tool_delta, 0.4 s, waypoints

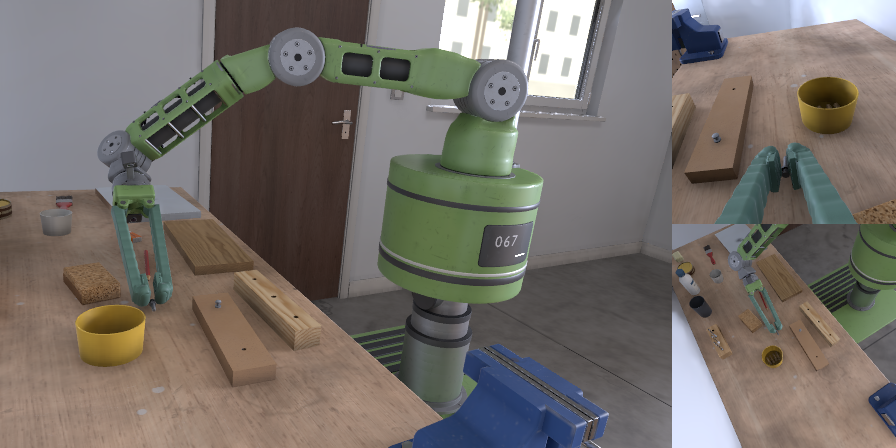R -267 381 815, 41 54 -74, -88 0 -48, 7. Camera 1296, 3 28 96, 100 -10 0

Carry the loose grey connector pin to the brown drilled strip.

R591491500513461485498
